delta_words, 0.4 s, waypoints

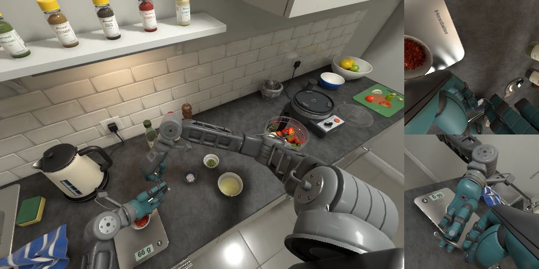R -167 607 296, 0 100 -1, -74 -1 -67, 2, tips 15 36 124, 24 54 126, 7 54 126, -10 41 59. L -146 620 262, 73 -3 68, 8 -99 -13, 27, tips 15 -26 124, 24 -68 125, 7 -68 125, -10 -40 66. Base. Head -63 50. Camera 733, 0 77 64, 100 0 0

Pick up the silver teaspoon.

R right 0 close 2t500506498i499497499m500497499r500500501 L right 1 away 2 tipaway 0 close 2t500497500i500502500m500502500r500500500 B500500500
